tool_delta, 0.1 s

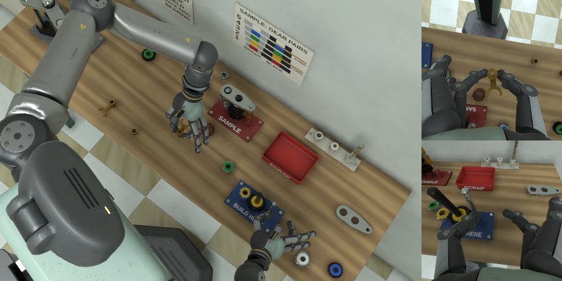R 197 1337 237, 43 55 72, 87 -3 -50, 41, tips 0 -31 145, 23 98 133, 0 28 147, -23 100 131. L -89 1309 498, -25 89 -38, -83 0 55, 14, tips 0 18 145, 23 -78 145, 0 -14 147, -23 -78 145. Base. Camera 1448, 0 94 34, 100 0 0

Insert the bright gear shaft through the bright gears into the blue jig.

R519546524500503501502t500499500i500505497m500502500r500502498 L510448491510500480487t500483493i500499500m500524488r500500500 B500500500
